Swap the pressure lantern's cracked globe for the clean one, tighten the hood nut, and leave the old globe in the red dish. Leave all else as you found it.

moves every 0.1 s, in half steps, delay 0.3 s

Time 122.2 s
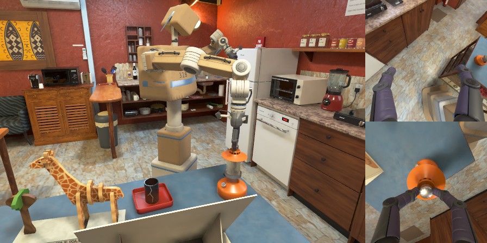C518 R552594456500600499554501584022t500480646i500519646e508511487 L600534640550573454449482416126t500575646i500426647e562500721

R494496503500622500500e506502503
R494498503500620500500e507504505
R494498503500622500500e505504506
R494498503500624500500e502502504
R494498503500622500500
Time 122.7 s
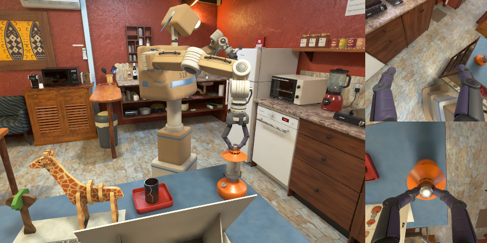C518 R552594456499600500600501494022t500480646i500519646e509512488 L600534640550573454449482416126t500575646i500426647e562500721

R494496503500620500500e505506506
R494498503500618500500
R494498503500614500500t500505498i500492497
R494498503500602500500t500501500i500500501e520520520
R494498505500572500500t500498500i500502500
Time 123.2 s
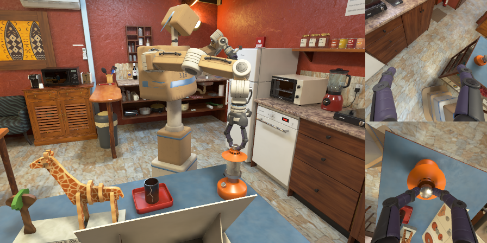C518 R552594456500600501552501414022t500480646i500519646e509512488 L600534641550573454449482416126t500575646i500426647e562500721

R494498505498536500500t500496500i500504500
Rt500494500i500506500
Ri500506500
Ri500503500
hold
